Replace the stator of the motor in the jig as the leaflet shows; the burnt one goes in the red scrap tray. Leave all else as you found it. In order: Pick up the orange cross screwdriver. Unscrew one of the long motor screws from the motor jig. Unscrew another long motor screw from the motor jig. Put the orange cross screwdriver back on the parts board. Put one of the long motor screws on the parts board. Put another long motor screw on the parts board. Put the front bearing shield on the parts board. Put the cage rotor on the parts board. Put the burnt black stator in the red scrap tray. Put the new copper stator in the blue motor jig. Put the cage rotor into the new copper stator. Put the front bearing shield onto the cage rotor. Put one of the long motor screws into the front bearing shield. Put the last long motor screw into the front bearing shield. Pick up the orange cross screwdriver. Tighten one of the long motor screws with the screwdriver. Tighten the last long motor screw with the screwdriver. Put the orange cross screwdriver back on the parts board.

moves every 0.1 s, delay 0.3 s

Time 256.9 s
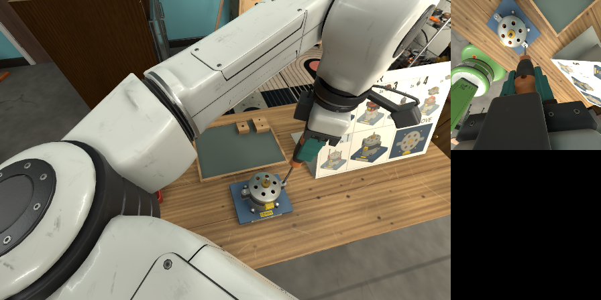C555 R540582306502600499534500594031e472538259 E488556

R499504499500546500500e500499500
R499504499500556500500e500502500
R498504499500557500500e501507500
R498504499500557500500e501507500
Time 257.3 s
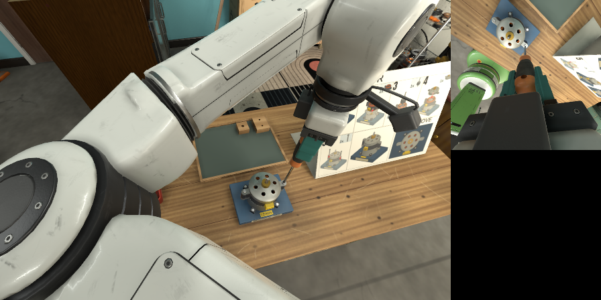C555 R540582305502600499553500585031e472538259 E488556

R498504500500556500500e500501500
R498504500500547500500e500498500
R499504500500538500500e500499500
R499504500500532500500e499499499
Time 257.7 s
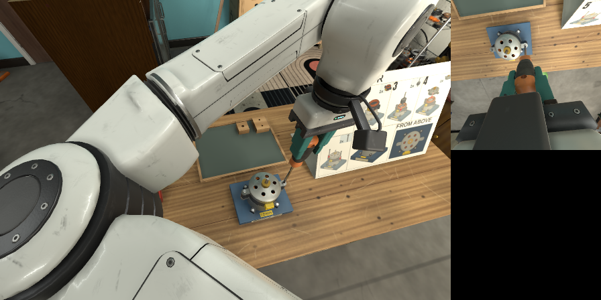C555 R539582305500600497599500511031e472538260 E488556

R499504500500531500500
R499504501500531500500e501508500
R499504501500532500500e501510500
R499504501500531500500e501505500
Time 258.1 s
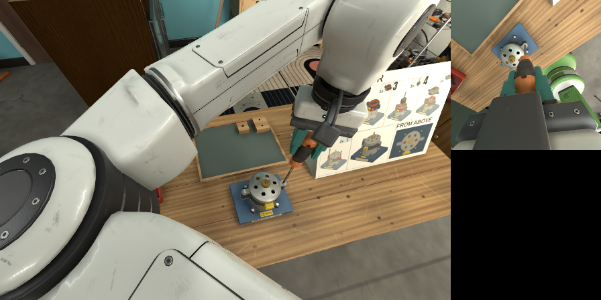C555 R538582305499600498595500468031e472537260 E488556

R500504501501531500500e501501500
R500504501501531500500e500501499
R500504501500532500500e499500499
R499504501500532500500e498499498
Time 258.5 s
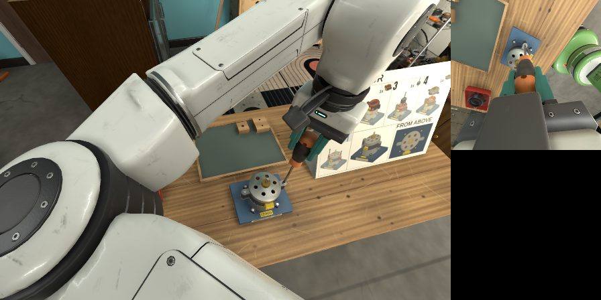C555 R538582305498600498573500431031e473539260 E488556

R500504501501530500500
R500504501501524500500
R500504501500517500500
R500504501500513500500
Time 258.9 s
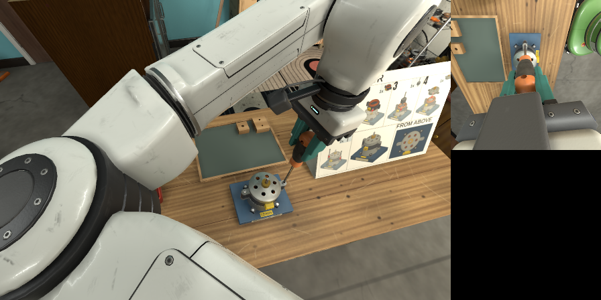C555 R538582306498600499537500407031e472537260 E488556

R500504501500512500500
R501504501500512500500
R501504500501512500500
R500504500501512500500
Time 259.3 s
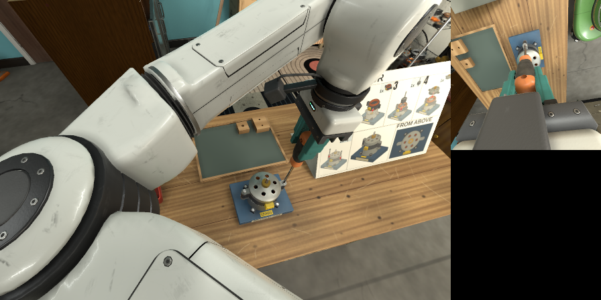C555 R538582306498600500515500401031e472537260 E488556

R500504501500512499500e501509499
R500504501500512500500
R500500500500500500500e500499500
hold
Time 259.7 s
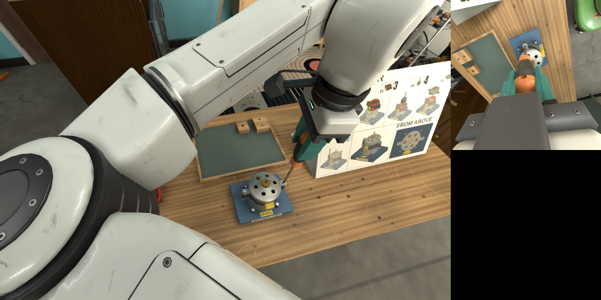C555 R538582306498600500501500400031e472538260 E488556

hold
hold
hold
R500490499500498500500e502503502
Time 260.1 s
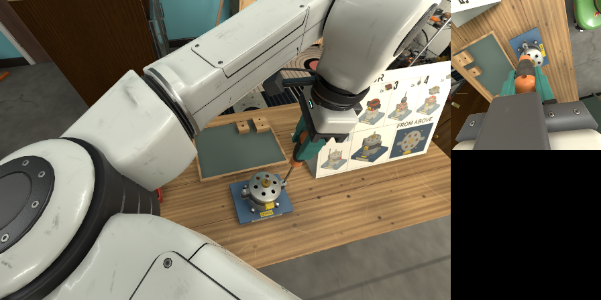C555 R537582306498600500501500400031e472538260 E488556

R500481497501494500500
R498482493501483500500
R495490489500471500500e496506493
R493494485500458499500
R491494481500449499500
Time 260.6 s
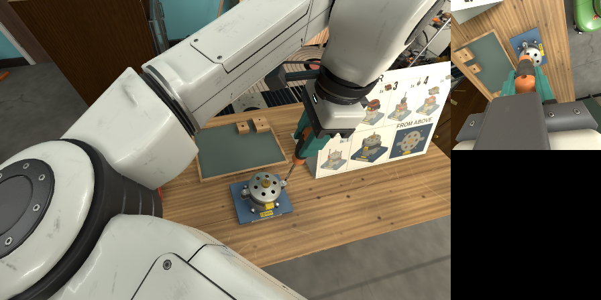C555 R537578305498600501507501400031e472538260 E488556

R490493479499445500500
R490494480499444500500e491499482
R490495484500443500500e492497482
R489496487500443500500e492498481
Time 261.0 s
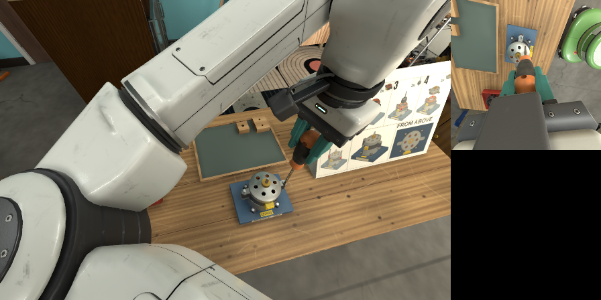C555 R534574297499600499572501431031e469540253 E488556

R488498491500443500500e493499482
R487500494499443500500e493500483
R486501498500443500500e494501484
R485502503500443500500e496501487
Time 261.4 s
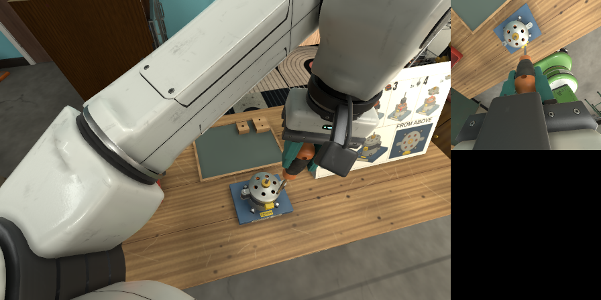C555 R530573292499600499600500496031e467540248 E488556

R485504507500443500500e496502488
R484506510500443500500e497503490
R483507513501443500500e497500490
R483507514501444500500e496496490
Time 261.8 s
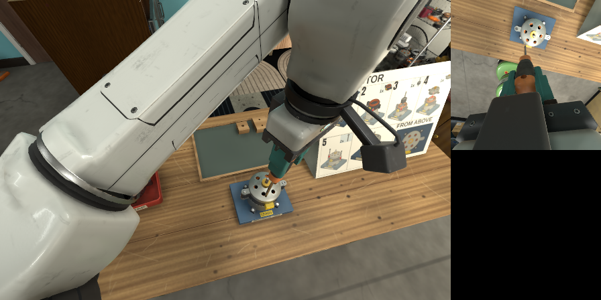C555 R523574293501600498563501578031e465540240 E488556

R484506513500450499500e498498493
R487505510500458499500e499503495
R491507507500470500500e499503496
R495509504500482500500e499497497
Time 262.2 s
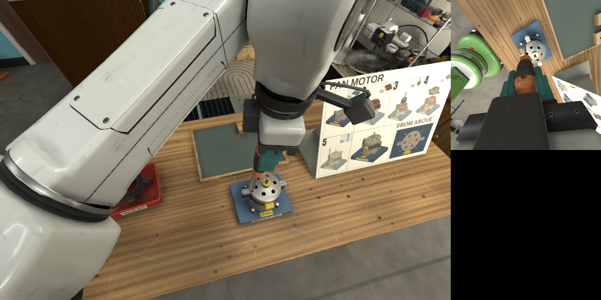C555 R517577297502600500497500600031e464539237 E488556

R497510502500492500500e499497497
R499508501
R500505500
R501503500500500500500
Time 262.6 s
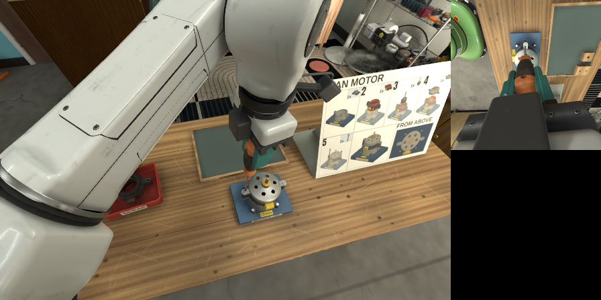C555 R513580300503600500460501592031e463540236 E488556

hold
hold
R500503499500522500500
R500503498500545500500
R500503498500555500500
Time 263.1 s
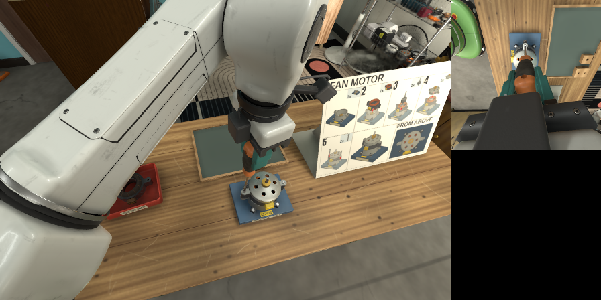C555 R513581300502600501459500591031e463540235 E488556

R500503498500556501500
R500503498500556501500
R499503498500556500500
R499503499500556500500
